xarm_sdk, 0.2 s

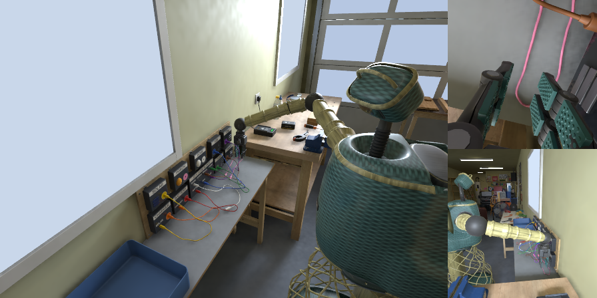R 680 -645 63, 0 1 -100, 98 -20 -1, 34. Base. Camera 325 844 942, 27 -84 -48, -96 -29 -2
arm.set_servo_cartesian([679.8, -645.2, 63.3, -179.7, -0.5, 78.5])
arm.set_gripper_position(258)
base.move(0.0, 0.0, 0.0)

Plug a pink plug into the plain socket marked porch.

arm.set_servo_cartesian([680.0, -644.5, 63.5, -179.8, -0.5, 78.4])
base.move(0.1, 0.0, 0.0)
